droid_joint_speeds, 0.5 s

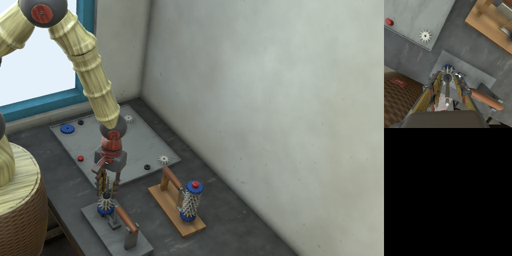R joints 25 3 32 123 0 21 -59, 363 -154 137, -1 0 -100, 56 -83 -1, 33. Torso joints 293. Base. Camera -174 -1085 1295, 53 58 -62, 81 -56 17

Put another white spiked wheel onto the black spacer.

[-0.41, 0.09, -0.08, -0.18, -0.02, 0.17, 0.45, 0.51, 0.000, 0.000, 0.000, 0.000]
